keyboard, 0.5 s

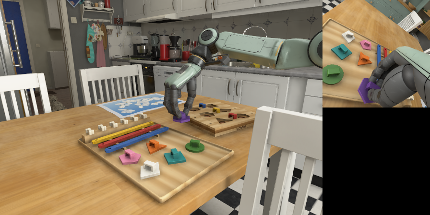R 64 225 711, 0 100 1, -91 0 -41, 11, tips 20 40 148, 30 70 150, 8 70 150, -13 49 71. Camera 321, -1 28 96, 100 2 0

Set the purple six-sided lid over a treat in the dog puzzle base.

> d68 r6 w84 q3 x11 ring 0 1 -2
